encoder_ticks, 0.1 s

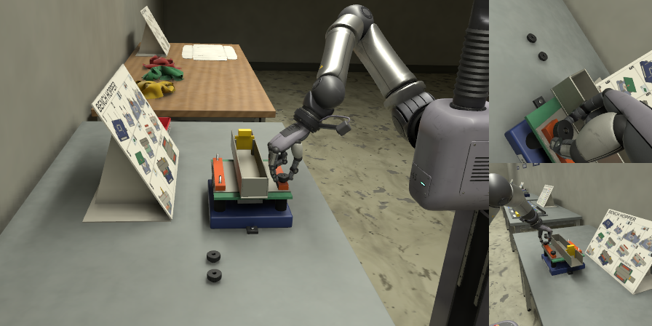R joints 152 37 45 134 -93 -49 80, 412 -43 110, -2 1 -100, 98 19 -2, 11, tips 13 24 104, 12 57 106, 5 38 53, -9 36 47. Torso joints 635. Base. Camera 616 876 522, -12 -92 -38, -99 11 4
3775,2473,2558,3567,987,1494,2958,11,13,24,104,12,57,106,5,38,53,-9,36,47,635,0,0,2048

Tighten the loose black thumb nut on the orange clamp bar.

3783,2278,2590,3503,1102,1302,3382,0,15,34,101,14,42,102,5,38,53,-9,36,47,635,0,0,2048
